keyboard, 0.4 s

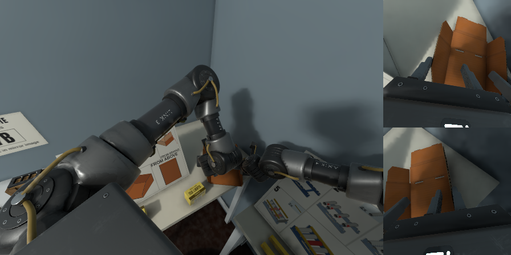R 235 550 429, 3 73 68, 100 4 -9, 25. L 90 548 440, 11 74 66, 99 -7 -8, 71. Base. Head 38 38. Camera 605, 0 61 79, 100 0 0

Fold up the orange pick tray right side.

R> d1 f31 s1 l2 x25 L> d2 r2 w6 i1 e4 l1 x10
